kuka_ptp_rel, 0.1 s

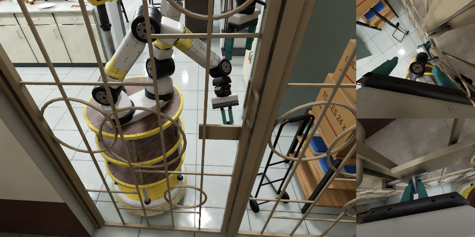R joints -43 38 5 102 -59 53 136, 576 150 988, 52 -26 -81, -69 -69 -23, 14. L joints 0 7 -1 75 -9 97 -2, 509 235 1294, 0 0 -100, 0 -100 0, 110. Camera 985 -455 1674, -59 46 -66, 65 76 -4

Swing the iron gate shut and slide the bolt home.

R: PTP_REL {A1 -0.03, A2 -0.64, A3 -0.16, A4 1.11, A5 -0.24, A6 -0.37, A7 0.45}
R: GRIP(45.5)
L: PTP_REL {A1 -0.01, A2 -0.08, A3 0.01, A4 0.07, A5 -0.01, A6 -0.01, A7 0.02}
